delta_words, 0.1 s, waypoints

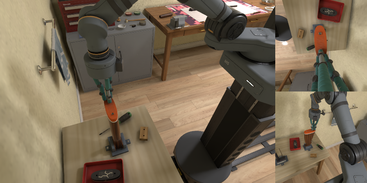R -120 491 450, 0 100 0, -53 0 -85, 14. Base. Camera 777, 0 71 70, 100 0 0

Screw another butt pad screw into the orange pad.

R right 0 ccw 16 close 14 B500500500
